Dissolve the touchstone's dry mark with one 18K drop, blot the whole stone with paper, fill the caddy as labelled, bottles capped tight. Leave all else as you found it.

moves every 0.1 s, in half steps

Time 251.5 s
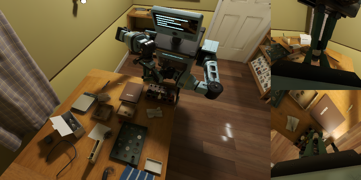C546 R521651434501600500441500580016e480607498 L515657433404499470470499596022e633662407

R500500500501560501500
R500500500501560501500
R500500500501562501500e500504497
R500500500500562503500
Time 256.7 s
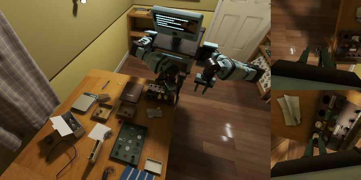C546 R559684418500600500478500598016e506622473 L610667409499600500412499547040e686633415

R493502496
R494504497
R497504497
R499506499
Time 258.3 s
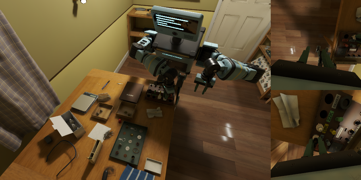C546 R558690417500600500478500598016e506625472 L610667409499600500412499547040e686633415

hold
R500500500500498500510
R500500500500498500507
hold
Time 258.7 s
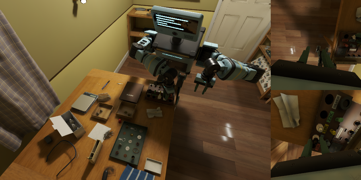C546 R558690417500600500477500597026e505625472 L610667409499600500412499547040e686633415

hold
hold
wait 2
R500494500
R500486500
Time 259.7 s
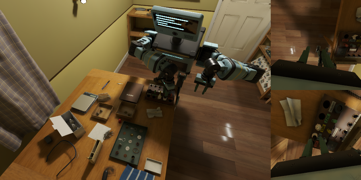C546 R557682418500600500474500597023e504622474 L610667409499600500412499547040e686633415

R445464544500474500500
R425474561500470500500
R411482570500468500500
R407484575501468501500e407496575
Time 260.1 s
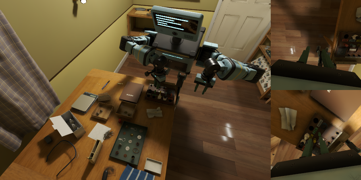C546 R539675432500600499452501588023e487618485 L610667409499600500412499547040e686633415

R407486575501468501500e417496579
R406486576503468500500e420500587
R406486576503468500500e425510591
R406484576501468501500e432512595
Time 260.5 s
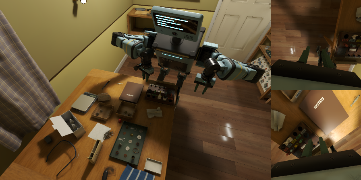C546 R519672449500600499432501573023e470618503 L610667409499600500412499547040e686633415

R406484576501468501500e439512602
R407484575503468500500e448520602
R409486573503468500500e456524602
R413486572501470501500e466522600
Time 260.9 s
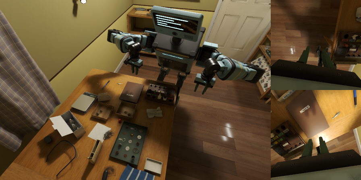C546 R500669465500600500417501555023e458622525 L610667409499600500412499547040e686633415

R431490558501476501500e478520578
R453492538501484501500e487516551
R475496518501492501500e495506526
hold
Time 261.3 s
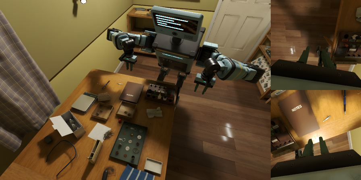C546 R491668472500600500411500546023e455625538 L610667409499600500412499547040e686633415

hold
hold
B500499498
B499495493
B499491487
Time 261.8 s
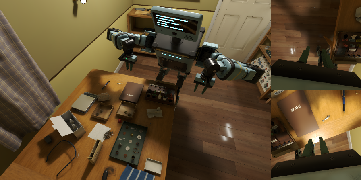C546 R491667473500600500412500547023e454625540 L610667409499600500412499547040e684633415

B499487481
L497500500 B498483475
B497478469
B497475464
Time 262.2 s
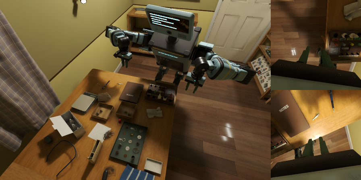C546 R480668486499600500415499553023e449625554 L594668413499600500416499554040e669633414

B496472460
B495470455
B495467452
B495465449
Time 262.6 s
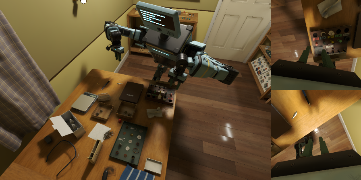C546 R466668507500600500422500563023e442625582 L570668422499600501422499563040e642633414

B495464447
B494463446
B494462445
B494462445
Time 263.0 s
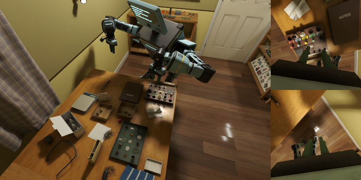C546 R448668543500600500435500576023e439625618 L536668441499600501435499576040e608633419

B494463445
B494464446
B495465449
B496467452
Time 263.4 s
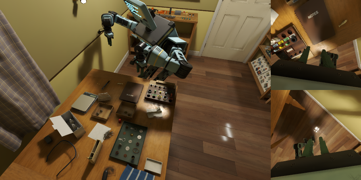C546 R440668574500600500446500584023e442625653 L511668460500600501447499585040e576633429

B496469455
B496472459
B496475463
B497479469
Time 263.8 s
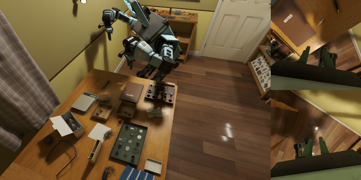C546 R435668606500600500459500591023e448625680 L490667483500600501459499591040e553633441

B498482474
B498486480
B499490485
B500494492
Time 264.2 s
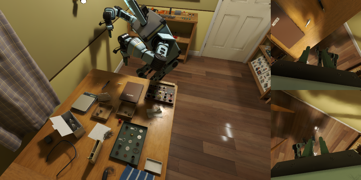C546 R435668619500600500465500594023e452625694 L482667493500600501465499594040e542633448

hold
hold
hold
hold
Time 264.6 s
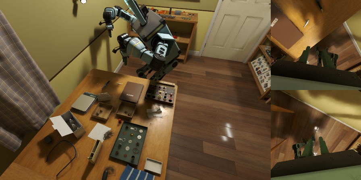C546 R435668621500600500466500594023e452625694 L481668494500600501466499594040e541633449

hold
hold
hold
L486506492500504500460
L467512482499512499500
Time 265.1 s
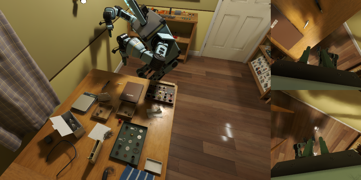C546 R435667621500600500466500594023e452625694 L479668493500600501468499595030e540633449

L440520470499520499500
L417528460497528500500
L403534452497532500500
L398536448496534499500e440508523
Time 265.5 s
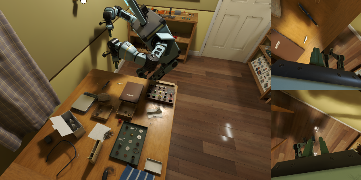C546 R435668621500600500466500594023e452625694 L463673486500600500485500599000e530636452

L397536446494534500500e437502529
L394534446496534502500
L395534448496534502500
L400538449496534502500
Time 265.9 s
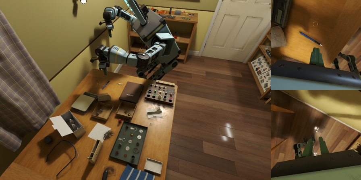C546 R435668621500600500466500594023e452625694 L438682473501600497514503599000e515638459

L411538454496530502500
L425540462497524503500
L446542473497514503500
L463544481497508503500
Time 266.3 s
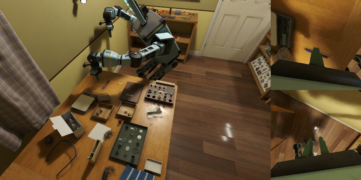C546 R435668621500600500466500594023e452625694 L425690467500600496528504596000e502642469

L471542487
L477540489499504501500
L483530492
L489520495
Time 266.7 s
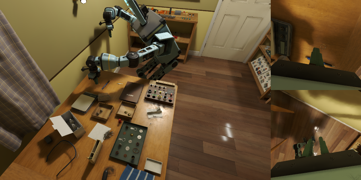C546 R435668621500600500466500594023e452625694 L419699464499600495531505595000e498645474

hold
L499502499
hold
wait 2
L500502503
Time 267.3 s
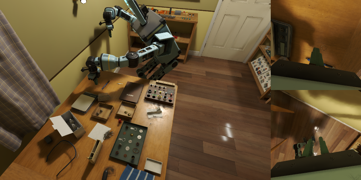C546 R435668621500600500466500594023e452625694 L419699464498600495530505595000e497646475

L500506503
L497510503
L497510503
L497510503
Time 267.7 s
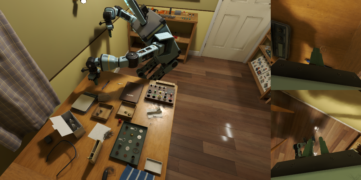C546 R435668621500600500466500594023e452625694 L419701465498600495530505595000e497647475

L497510503
L499510504e496496502
L499510504
L499508501
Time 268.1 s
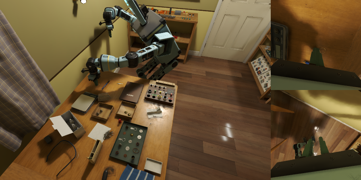C546 R435668621500600500466500594023e452625694 L418703466498600495531505595000e496647475

L500510500
L500508500
L500508500
L500506500
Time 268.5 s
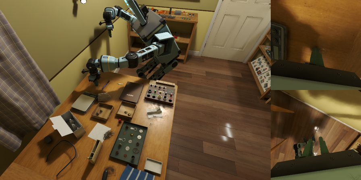C546 R435668621500600500466500594023e452625694 L418705466498600495530505595000e496648476

L500506500
L500504500
L500500500
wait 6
L501500501
L502502504
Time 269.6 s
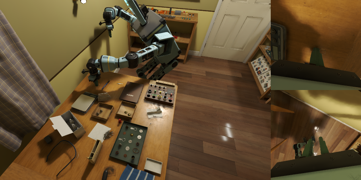C546 R435668621500600500466500594023e452625694 L418705466498600495531505595000e496648475

L505502513
L508504524
L511504532
L512504534
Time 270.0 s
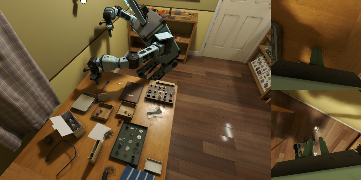C546 R435668621500600500466500594023e452625694 L420705470498600495530506595000e498648473

L512504536
L511504541
L511504538
L512504536
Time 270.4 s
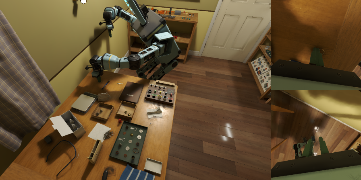C546 R435668621500600500466500594023e452625694 L423705479498600495530506595000e500648471

L511504535
L511504535
L508504529
L506504520
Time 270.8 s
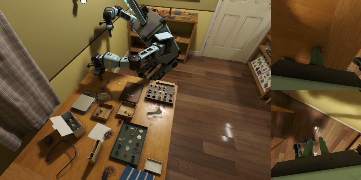C546 R435668621500600500466500594023e452625694 L424705484498600494530506595000e501649470

L503504511
hold
hold
hold
hold
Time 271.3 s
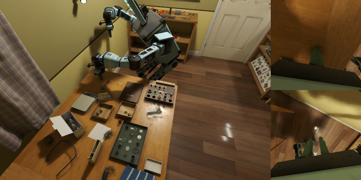C546 R435668621500600500466500594023e452625695 L425705486498600495531505595000e501649470

L501502501
L503502506499500499500
L507502515
L509502528
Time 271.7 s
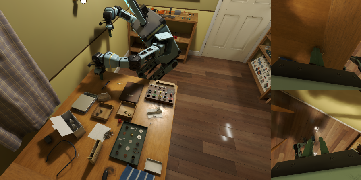C546 R435668621500600500466500594023e452625694 L426705488499600495530506595000e501649470

L512502539
L514504543
L514502543
L513504545
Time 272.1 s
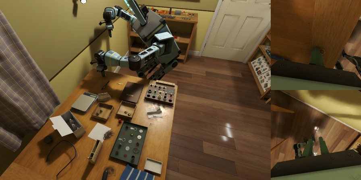C546 R435668621500600500466500594023e452625694 L429705498499600494530506595000e502649470

L512504542
L512504539
L509504531
L505504518
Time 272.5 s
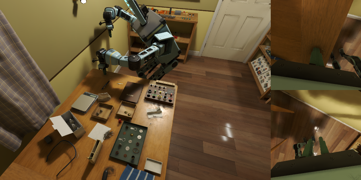C546 R435668621500600500466500594023e452625694 L431705504499600494530506595000e501650471

L502504510
hold
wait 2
L501502501
hold
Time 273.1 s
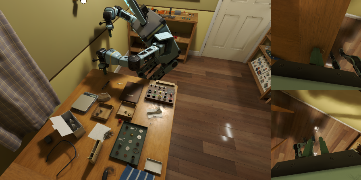C546 R435668621500600500466500594023e452625694 L432705505499600495531505595000e501650471

L502502504501500501500
L503502506
L502502507
L503502508
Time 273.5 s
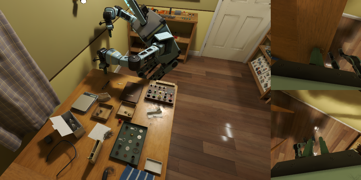C546 R435668621500600500466500594023e452625694 L432705507498600495530505595000e501650471

L502502510
L503502511
L502502510
L503502511
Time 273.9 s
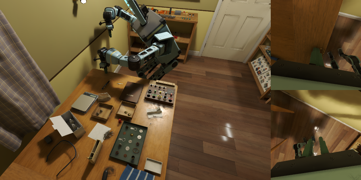C546 R435668621500600500466500594023e452625694 L433705509498600495530505595000e501650471

L502502510
L500502508
L500502506
hold
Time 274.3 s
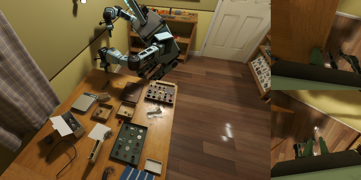C546 R435668621500600500466500594023e452625694 L434705511498600495531505595000e500650471

hold
L500500500
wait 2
L497500494
L497498492
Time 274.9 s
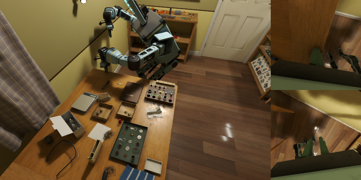C546 R435668621500600500466500594023e452625694 L434705511498600495531505595000e500651471

L496492493
L497486497
L500490500
hold
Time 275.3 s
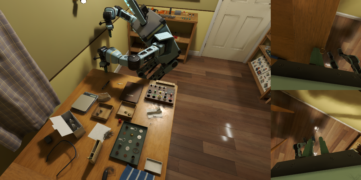C546 R435668621500600500466500594023e452625694 L433703510498600495530505595000e500650471

hold
hold
L501498501496500502522
L500496503492500503500
L500494506482500505500
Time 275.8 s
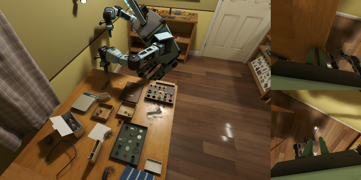C546 R435668621500600500466500594023e452625694 L433703510497600492530508595017e500649471

L503492508473500508500
L502488510469500509500
L503488511468500511500
L503490511468500511500
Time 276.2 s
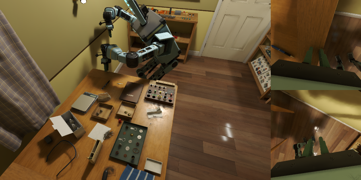C546 R435668621500600500466500594023e452625694 L434701512490595471529531591022e497646475

L503492511468500511500
L503500511466500509500e475484535
L503504514466500509500e473474540
L502506516469500509500e473470543
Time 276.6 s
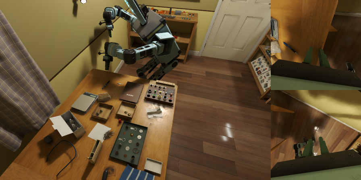C546 R435667621500600500466500594023e452625694 L435700514484586451526551582022e491642482

L505508515469500509500e474472545
L505506513469500509500e474472550
L505504513473500508500e476476552
L502502510480500506500e483480541
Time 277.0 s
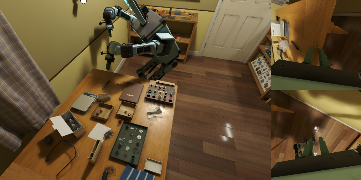C546 R435668621500600500466500594023e452625694 L436702518478569431521572566022e486636493

L502502507487500505500e488488530
L500502503493500502500
hold
L500500500
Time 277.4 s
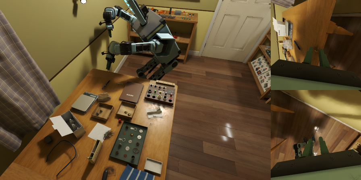C546 R435668621500600500466500594023e452625694 L436702518476564427520577561022e484635497

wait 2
L501502499
L503506494
L501508493
L500508492
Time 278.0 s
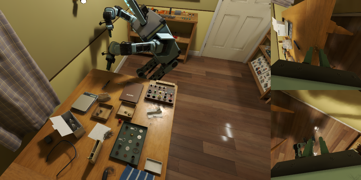C546 R435668621500600500466500594023e452625694 L436703518476564427520577561022e485635496

L498506493
L498506493
L498504493
L500504494
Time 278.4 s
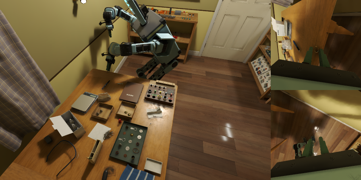C546 R435668621500600500466500594023e452625694 L436705516476564427520577561022e485636495

L498504496
hold
L498504496
L498504496
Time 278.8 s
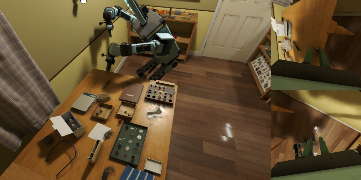C546 R435668621500600500466500594023e452625694 L436705515476564427520577561022e485636495

L498504496
hold
L498504496
L500500500
hold
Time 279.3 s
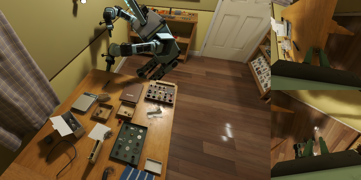C546 R435668621500600500466500594023e452625695 L436706515477564427520577561022e485637495

hold
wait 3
L500494500
L500490500
L500488500
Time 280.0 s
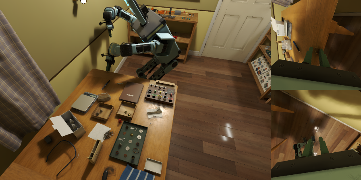C546 R435668621500600500466500594023e452625694 L436705515476564427520577561022e485636495

L500490500
L499492499
L500494497
L500496497
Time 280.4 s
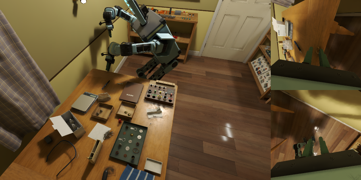C546 R435668621500600500466500594023e452625694 L435703515476564427520577561022e486635494

hold
hold
L500500500500500500478
hold
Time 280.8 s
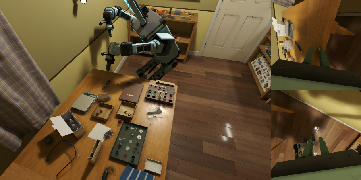C546 R435668621500600500466500594023e452625694 L435703514476564427520577561022e486635494

hold
hold
hold
hold
